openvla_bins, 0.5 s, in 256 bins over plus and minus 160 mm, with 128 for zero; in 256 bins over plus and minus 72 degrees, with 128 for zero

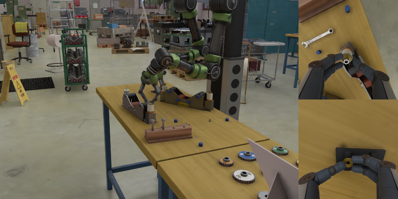R 56 -70 2122, -2 95 31, 75 22 -62, 11, tips 0 -14 129, 12 14 131, -12 14 131. L 2 1 1539, 0 95 31, -98 -6 19, 23, tips 0 20 145, 12 -20 147, -12 -19 146. Base. Camera 595, 0 -95 -30

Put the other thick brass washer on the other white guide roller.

128 128 128 128 128 128 0 128 128 128 128 128 128 128 128 128 129 110 122 128 128 128 45 128 128 128 128 128 128 128 128 128 128 128 128
